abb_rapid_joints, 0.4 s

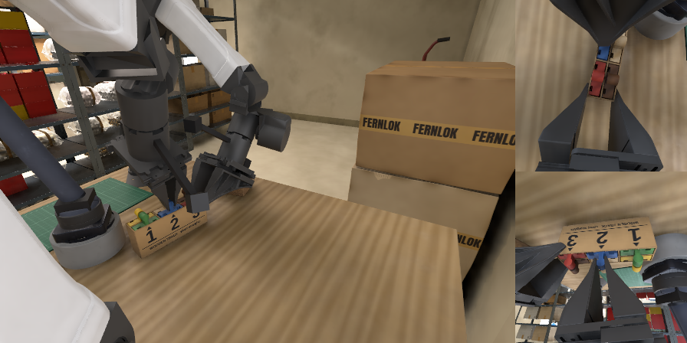R joints 73 -10 125 42 77 -45, 135 -23 75, -10 42 -90, -86 -49 -13, 10. L joints 40 20 114 57 52 67, 182 18 49, -51 -37 -78, -53 85 -5, 32. Camera 163 -422 309, 27 86 -44, 95 -31 -2
T_ROB_R: MoveAbsJ [73.4,-10.2,125.4,42.1,77.3,-45.2], vmax, fine, tool0;
T_ROB_R: g_MoveTo 10.2;
T_ROB_L: MoveAbsJ [40.3,19.8,114.2,57.1,52.4,67.5], vmax, fine, tool0;
T_ROB_L: g_MoveTo 31.8;

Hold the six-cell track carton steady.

T_ROB_R: MoveAbsJ [73.4,-10.1,125.9,41.5,77.3,-45.2], vmax, fine, tool0;
T_ROB_R: g_MoveTo 25.2;
T_ROB_L: g_MoveTo 29.3;
